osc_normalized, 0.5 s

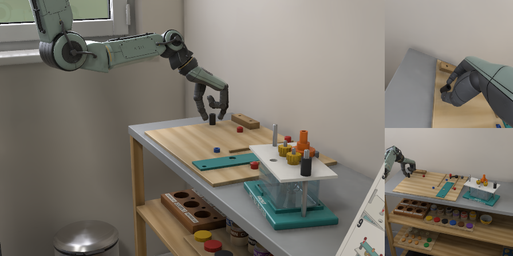R 601 121 42, 3 -1 -100, 95 -31 3, 15, tips 20 33 149, 20 80 150, 8 53 89, -13 49 79. Camera 3 -1412 477, 31 91 -28, 94 -33 -1

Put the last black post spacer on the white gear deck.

[0.003, 0.002, -0.002, 0.000, 0.000, 0.000, 0.89, 0.005, 0.041, 0.000, 0.008, -0.038, 0.001, 0.000, 0.000, 0.000, 0.000, 0.000, 0.000]
